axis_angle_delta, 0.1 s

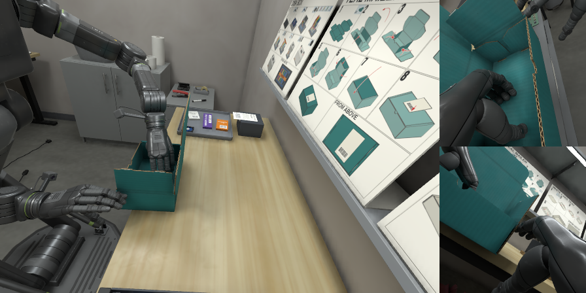R 369 -148 837, 82 5 -56, 56 3 83, 96, tips 15 -12 123, 20 106 124, 4 106 125, -12 107 122, -28 105 102. L 440 21 838, 0 0 -100, -39 92 0, 50, tips 15 -14 125, 21 -80 125, 4 -80 125, -12 -79 122, -27 -82 109. Base. Camera 591 -503 1303, 7 83 -55, 99 0 13

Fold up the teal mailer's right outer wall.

right position: 1.0 -0.2 2.0; rotation: -0.08 0.95 0.29 8.5; gripper: 9.6; thumb: 0.0 0.0 0.1; index: 0.2 0.3 -0.1; middle: 0.0 0.0 0.0; ring: 0.0 0.0 0.0; little: 0.0 0.0 0.0
left position: -0.2 0.4 -1.0; rotation: 0.19 0.97 0.17 0.3; gripper: 4.9; thumb: 0.0 -0.1 0.0; index: 0.0 0.0 0.0; middle: 0.0 0.2 0.0; ring: 0.0 0.0 0.0; little: 0.0 0.0 0.0
base: 0.0 0.0 0.0
